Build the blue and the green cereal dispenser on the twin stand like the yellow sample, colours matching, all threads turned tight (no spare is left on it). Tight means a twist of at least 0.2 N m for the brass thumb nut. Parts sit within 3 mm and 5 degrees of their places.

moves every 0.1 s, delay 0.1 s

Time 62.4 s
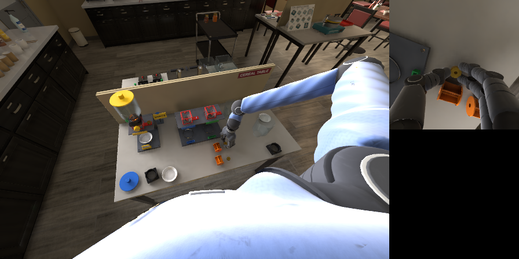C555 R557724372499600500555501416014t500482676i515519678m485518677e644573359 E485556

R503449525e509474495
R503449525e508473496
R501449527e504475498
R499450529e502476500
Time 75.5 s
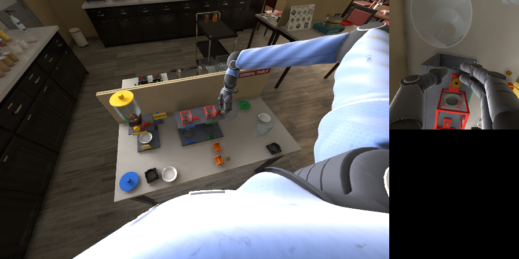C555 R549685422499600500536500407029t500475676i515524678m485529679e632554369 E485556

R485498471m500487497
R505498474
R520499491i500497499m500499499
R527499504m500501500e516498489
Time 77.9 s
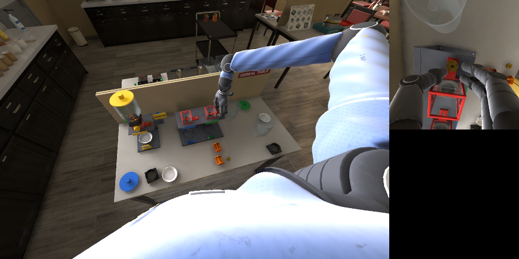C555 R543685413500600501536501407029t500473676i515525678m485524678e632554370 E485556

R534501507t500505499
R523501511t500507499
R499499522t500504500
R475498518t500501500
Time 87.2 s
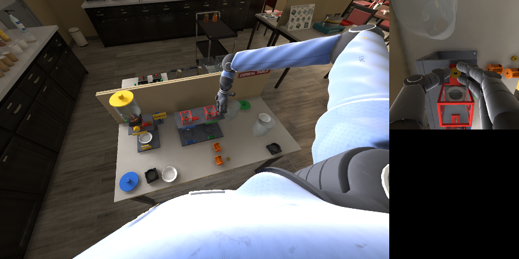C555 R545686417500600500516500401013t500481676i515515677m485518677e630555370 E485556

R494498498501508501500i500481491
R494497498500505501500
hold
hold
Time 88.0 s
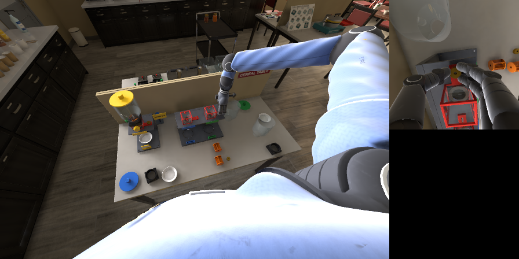C555 R545686417500600500506500400014t500480676i515515677m485520678e631556370 E485556

R497497499500496500500t500497500i500503500m500503500
R497497499500490500500t500497500i500504500m500503500
R497498498501486500500
R497498498501484500500t500499500i500502499m500501500
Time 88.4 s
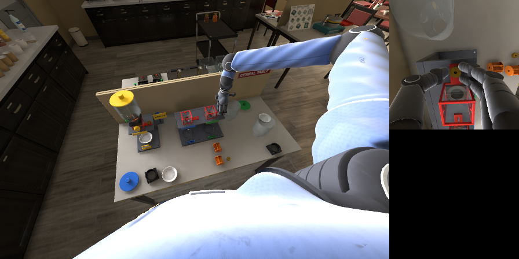C555 R545686417500600500516500401022t500477676i515520678m485523678e631556370 E485556

R498499498500483500500e498496502
R499499499500483500500
R499498499500483500500
R499498499500483500500i500499500
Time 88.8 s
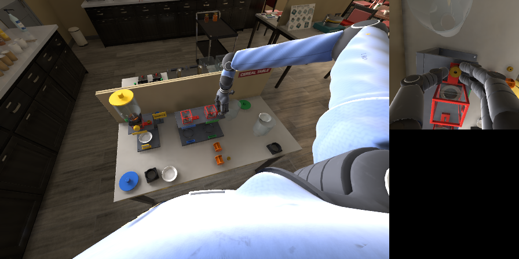C555 R545684417500600500543500410024t500476676i515521677m485524678e631552370 E485556

R499499499500483500500i500498500
R499499498500483500500
R499498498500485500500
R499499499500488500500
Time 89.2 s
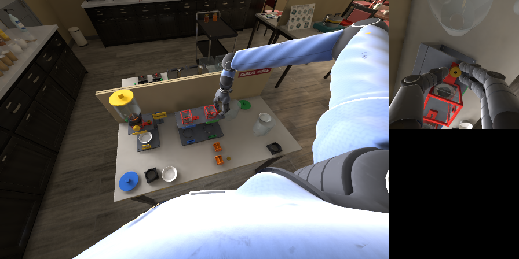C555 R545685417500600500562500421023t500476676i515521677m485524678e630552371 E485556

R499499499500493500500
Ri500498499
Ri500498499
Ri500497499
Rt500503501i500501501m500496501
Ri500502501m500496500
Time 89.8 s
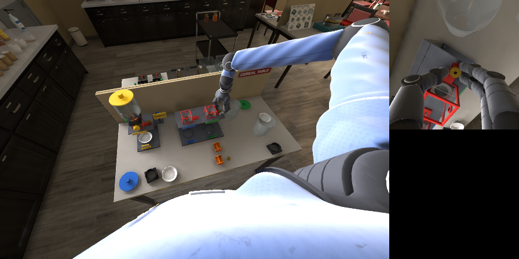C555 R545685417500600500568500427023t500476676i515520677m485523678e630552371 E485556

Rt500504500i500502501m500495500
Rt500505500m500494500
Rt500501500m500499500
Rt500510496i500492498m500492497
Rt500520490i500484494m500484493
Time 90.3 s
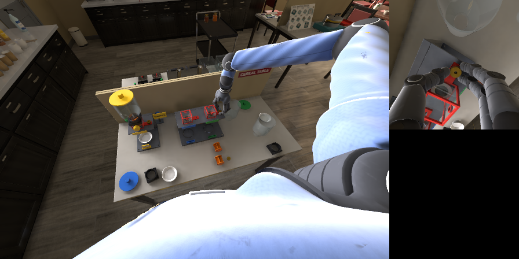C555 R545685417500600500568500427019t500480677i515522678m485520679e630552371 E485556

Rt500528486i500478492m500478490
R499498498500501500500t500525488i500483493m500480492
R499497498500506500500t500519492i500487496m500484494
R498497497500512500500t500520491i500487495
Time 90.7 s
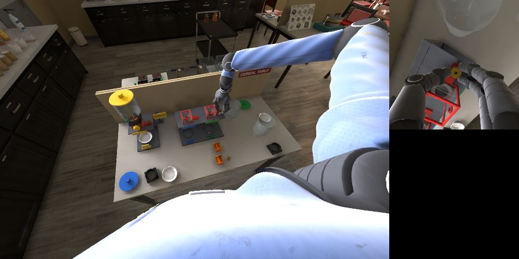C555 R545685417500600500568500427014t500482676i515518677m485518678e630552371 E485556

R498497497500516500500t500523489i500485494m500481492
R497498497500518500500t500525488i500482493m500479492
R497498497500519500500t500527487i500481492m500480491
R498497498500519500500i500480492m500483493
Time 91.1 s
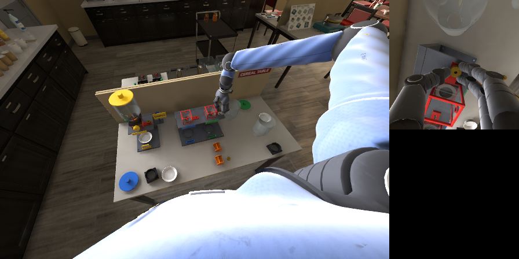C555 R544685417500600500551500414013t500482676i515519677m485515677e630553370 E485556

R499497498500518500500
R499498498500515500500
R498498498501509500500
Re500499500
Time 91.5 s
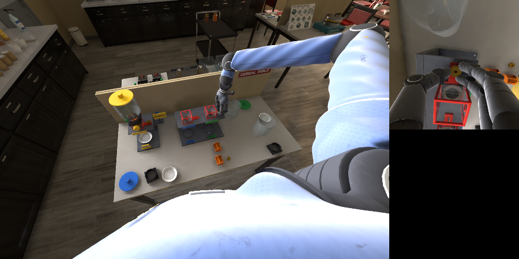C555 R544685417500600500528500404013t500482676i515519677m485515677e631555370 E485556

R498497498500502500500
hold
hold
R498498498500506501500
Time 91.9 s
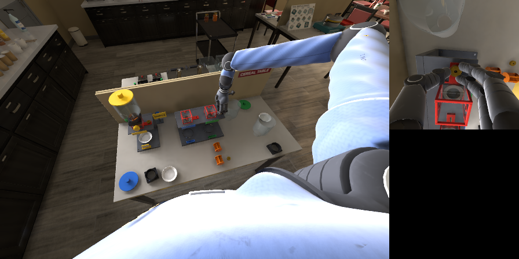C555 R544684417500600500528500404013t500482676i515519677m485515677e630554370 E485556

R499498498500509501500
R499497498500511500500
R498498498500513500500
R498498498500512500500
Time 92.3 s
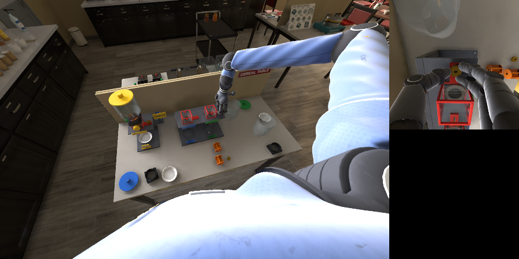C555 R544684417500600500519500402013t500482676i515519677m485515677e631554370 E485556

R498497498501510500500
R498498498501507500500
hold
hold
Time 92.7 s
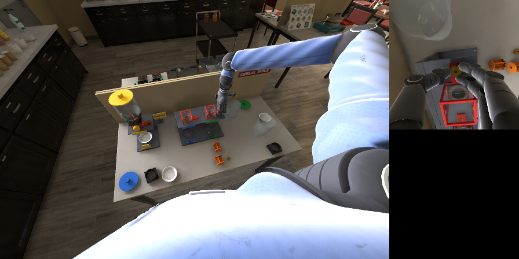C555 R544684417500600500508500400013t500482676i515519677m485514677e631555370 E485556

R500497498t500521491i500484494m500488496
R501497498t500507497i500494498m500496498
R501497498t500499500i500501500m500501500
R502497499500501500500t500498500i500502500m500502500
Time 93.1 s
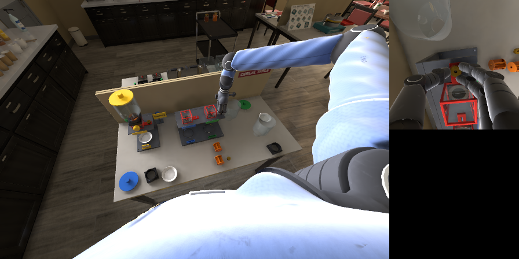C555 R545684417500600500507500400015t500480676i515519678m485516677e631555370 E485556

R501497499500496500500t500498500i500504500m500502500
R500498499500491500500t500497500i500504500m500503500
R500498499500487500500t500498499
R500499499500484500500i500501500m500502499e498496502
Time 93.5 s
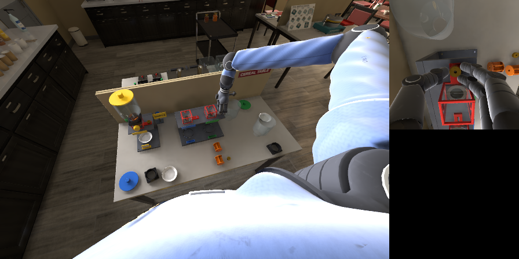C555 R545684417500600500516500401022t500477677i515523678m485519677e632555370 E485556

R499499499500483500500i500499500
R498498499500483500500m500501499
R499499498500483500500
R499498498500482500500
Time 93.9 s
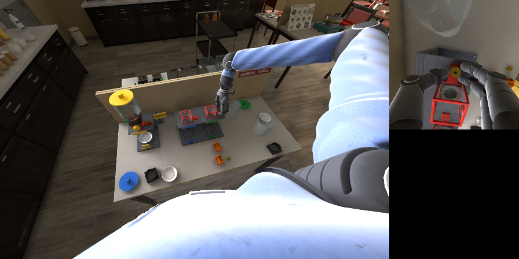C555 R545684417500600500540500408023t500476676i515523678m485521676e631553370 E485556

R499498498500482500500
R498498499501483500500t500499501i500501500m500502501
R498499499501485500500t500498501m500503502
R499499499500488500500
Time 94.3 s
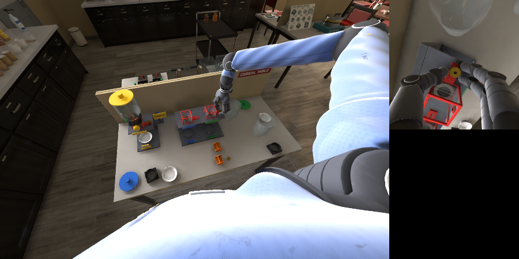C555 R545685417500600500564500423025t500475676i515524678m485522677e631552370 E485556

Rm500502501
R499498498500498500500
R499498498m500501500
hold
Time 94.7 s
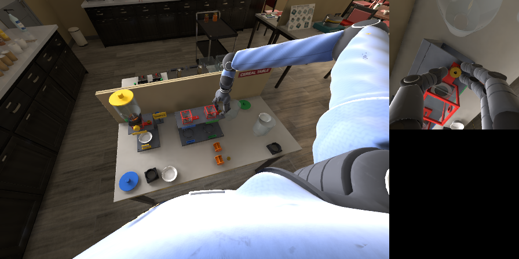C555 R545685417499600500568500427027t500474677i515524678m485524678e631552370 E485556

Rt500504500i500497500m500496500
Rt500505500i500496500m500495500
Rt500505500m500495500
Rt500505500i500496500m500495500
Rt500501500i500496500m500495500
Ri500501500m500499500
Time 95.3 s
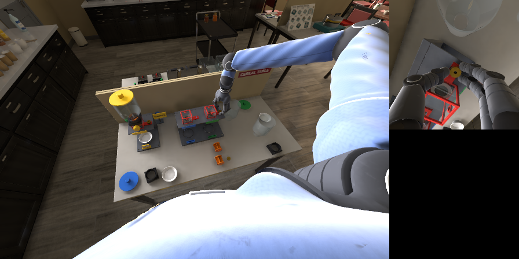C555 R545684417499600500568500427018t500479677i515520678m485519679e631552370 E485556

Rt500511496i500493498m500492497
Rt500522490i500485494m500484493
R499499499500501500500t500529486i500479491m500478490
R499498498500506500500
R499498498500512500500i500479491
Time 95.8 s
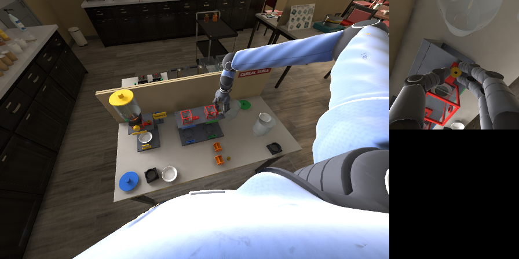C555 R545685417499600500567500426013t500482676i515518677m485517677e631552370 E485556

R498498497500516500500
R497497496500519500500
R497498497500520500500e499502501
R497498497500520500500
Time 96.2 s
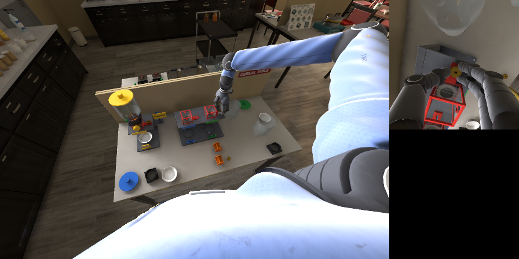C555 R544685417500600500548500412013t500481676i515517677m485517677e631554370 E485556

R496497496500517500500i500482493m500478491
R496498497500514500500
R495498497500509500500
hold
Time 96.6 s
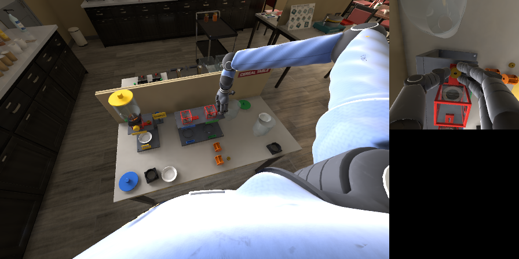C555 R545685417500600500528500404013t500481676i515515677m485519678e631554370 E485556

hold
R495498497500506500500
R495498497500509500500
R495498497500511501500
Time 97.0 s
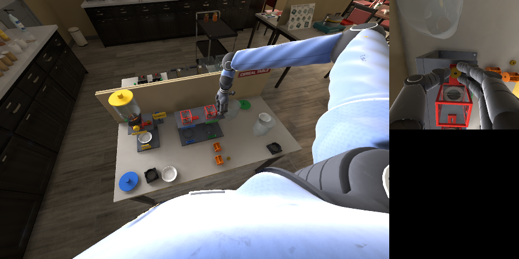C555 R545685417500600500524500403013t500481676i515515677m485519678e630554370 E485556

R495498497500512501500
R495498497500512500500
R496498498500510500500i500480492m500481492
hold
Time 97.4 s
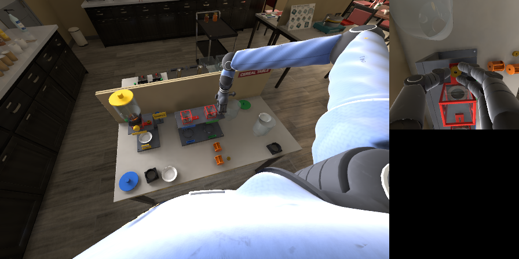C555 R544685417500600500510500400013t500481676i515518678m485516677e631555370 E485556

R496498497501503501500
hold
R496498498500502500500
R496498498
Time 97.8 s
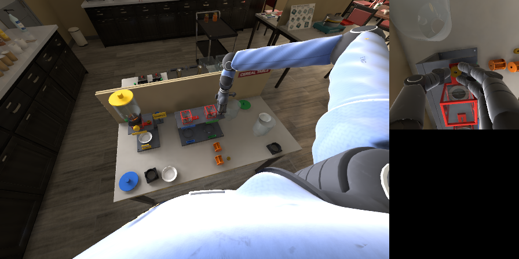C555 R544685417500600500507500400013t500481676i515517678m485516677e631556370 E485556

hold
Rt500521491i500485494m500485494
R498497498t500507497i500495498m500495498
R499497498t500499500i500501500m500501500
Rt500498500i500502500m500502500
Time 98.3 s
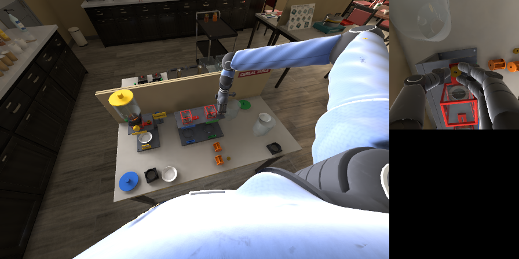C555 R545684417500600500506500400015t500480676i515518678m485517678e631556370 E485556

R500496498t500498500i500503500m500503500
R500489499500497500500t500497500i500504500m500504500
R501481498500494500500t500488499i500512500m500513500e504490498
R503478492500495500500t500487499i500513500m500514500e510488495
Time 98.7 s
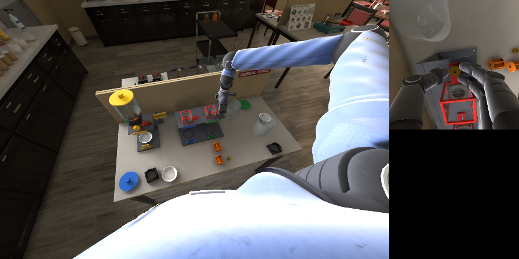C555 R545683417500600500508500400021t500477677i515521678m485520678e632555369 E485556

R506481482t500491500i500510500e515492490
R512488470500499500500e522497484
R518496458i500501500e529501478
R521501453e531503475
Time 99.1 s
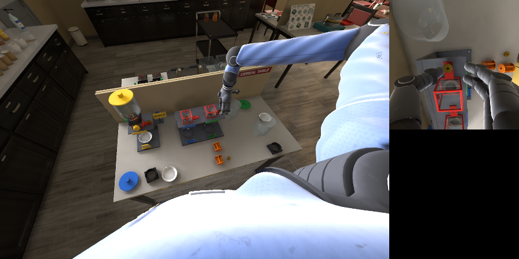C555 R548675410500600500512500401046t500465676i515533678m485533678e638550365 E485556

R521507450e530507474
R519509451e527508475
R518512451499499500500e524509475
R516516452e522511476
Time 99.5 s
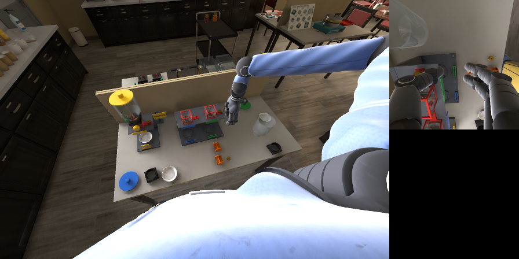C555 R557678390500600501512501401046t500465677i515533678m485533678e650553355 E485556

R513522454500499500500e519512479
R508528456500499500500
R504533459
R500536461499499500500
